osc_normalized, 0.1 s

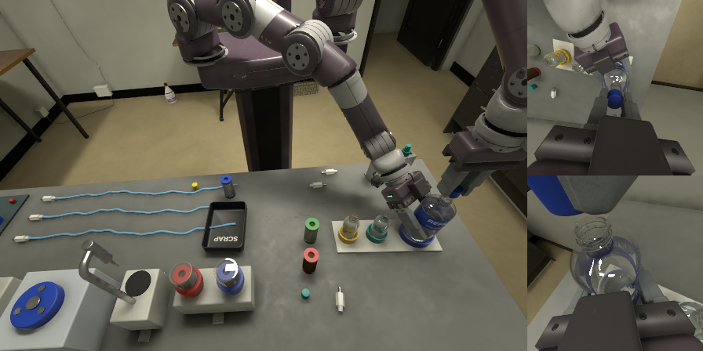R 579 254 63, 76 32 -56, 40 -92 1, 62. L 571 251 199, 1 -1 -100, 18 98 -1, 26. Base. Camera 793 -141 596, -66 7 -75, 19 98 -7

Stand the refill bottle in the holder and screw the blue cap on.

[0.000, 0.000, 0.000, 0.000, 0.000, 0.000, -0.13, 0.002, 0.003, -0.017, 0.000, 0.000, 0.000, 1.00, 0.000, 0.000, 0.000]
